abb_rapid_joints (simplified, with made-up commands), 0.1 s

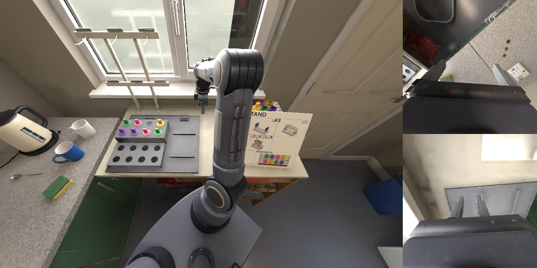R joints 2 20 -33 88 -7 65 -75, 420 -456 175, 0 0 -100, -71 70 0, 28. L joints 28 1 2 81 -18 89 -27, 343 464 321, 0 0 -100, 0 100 0, 110. Torso joints 583. Base. Head -45 53. Camera 25 -52 689, 43 -43 -80, -70 -71 0
T_ROB_R: MoveAbsJ [2.0,19.9,-33.0,87.6,-6.9,64.8,-75.3], v10, fine, tool0;
T_ROB_R: g_MoveTo 28.0;
T_ROB_L: MoveAbsJ [28.1,1.0,1.8,80.9,-18.0,89.0,-27.5], v10, fine, tool0;
T_ROB_L: g_MoveTo 110.0;
Set_torso [583.1];
Set_base [0.0,0.0,0.0];
Set_head [-44.7,52.6];

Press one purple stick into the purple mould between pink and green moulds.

T_ROB_R: MoveAbsJ [-3.0,22.2,-31.3,87.5,-7.3,64.7,-68.1], v400, fine, tool0;
Set_base [0.2,0.1,0.0];
Set_head [-44.6,52.6];
